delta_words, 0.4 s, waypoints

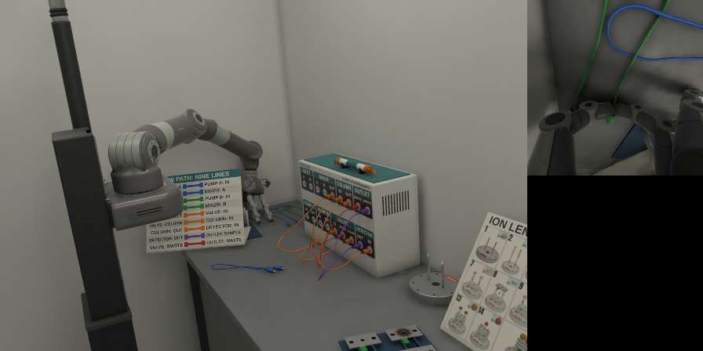R -132 684 1999, -12 98 -13, 55 -5 -83, 0, tips 0 -15 157, 30 117 164, 0 7 160, -30 115 165. Base. Camera 689, -3 25 97, 99 11 0

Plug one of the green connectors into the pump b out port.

R right 6 up 27 away 1 tipaway 3 ccw 1 tipright 1t500503499i500499500m500495497r500495503 B500500500
